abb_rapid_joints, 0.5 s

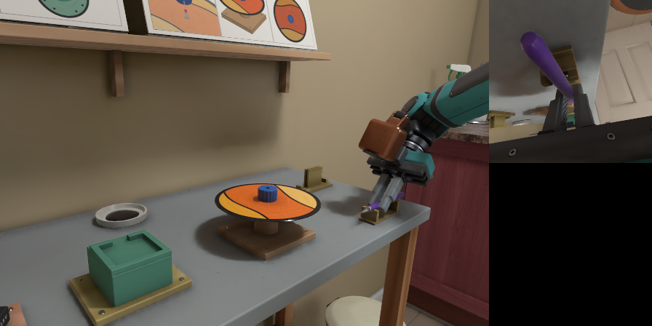R joints 17 -10 125 38 91 -128, 466 21 29, -16 69 -70, -98 -22 1, 10. Camera 38 544 265, 86 -45 -25, -46 -89 2
MoveAbsJ [16.8,-9.7,125.3,38.0,90.7,-128.1], vmax, fine, tool0;
g_MoveTo 10.1;

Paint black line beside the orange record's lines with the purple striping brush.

MoveAbsJ [8.2,-13.4,121.3,41.0,82.5,-112.4], vmax, fine, tool0;
g_MoveTo 0.0;
